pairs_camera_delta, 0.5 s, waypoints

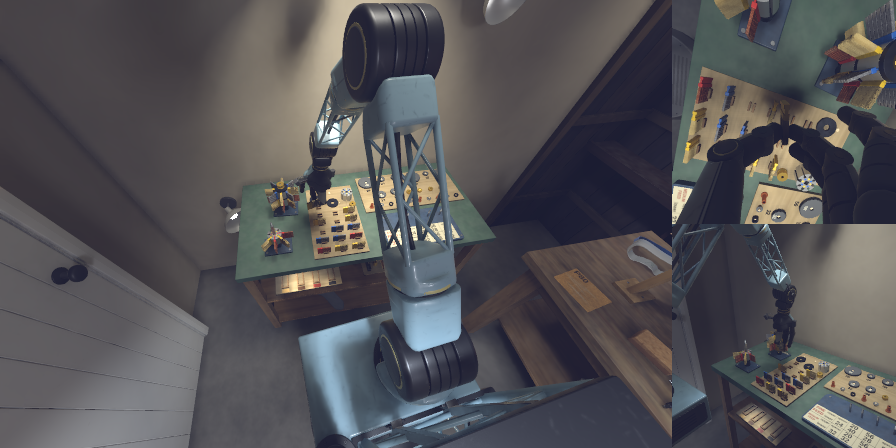R -85 -101 1020, -15 58 80, -45 -76 47, 3, tips 0 -13 176, 30 79 178, 0 13 178, -30 19 178. Camera 904, 0 -62 -79

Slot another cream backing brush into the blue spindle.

position x=-125 y=+68 z=-34 rotation rx=-0.3 ry=-16.1 rz=-20.4 grip=-3 thumb thumb_x=+0 thumb_y=+10 thumb_z=-4 index index_x=+0 index_y=+1 index_z=+0 middle middle_x=+0 middle_y=-15 middle_z=-6 ring ring_x=+0 ring_y=+0 ring_z=+0
